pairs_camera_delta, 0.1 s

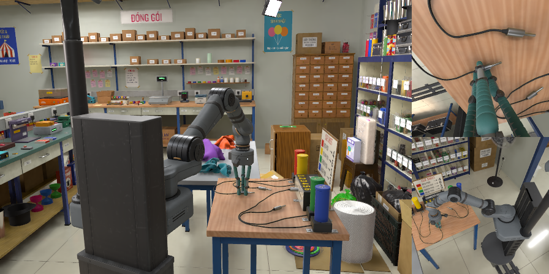R 168 251 1631, 2 98 20, 95 -8 31, 20. Base. Camera 591, -2 -98 -20

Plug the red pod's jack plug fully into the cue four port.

position x=+0 y=-5 z=-1 grip=-11 | base forward=+0 left=+0 turn_left=+0.0
